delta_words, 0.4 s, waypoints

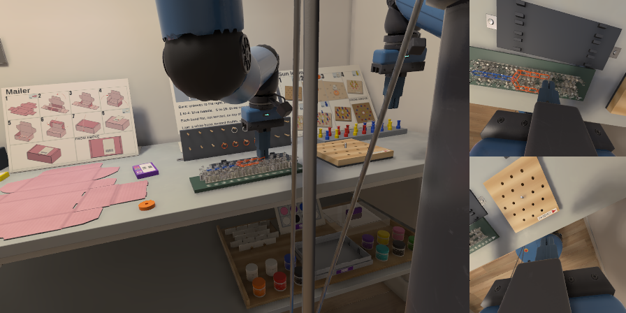R 374 87 649, 1 99 14, 100 0 -2, 2. L 57 192 657, -3 99 12, 96 0 29, 1. Base. Camera 250, -2 28 96, 100 8 0

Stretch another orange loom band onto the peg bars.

R right 0 tipaway 0 open 4 L right 3 down 2 away 2 tipnear 6 tipright 2 open 4 B500500500
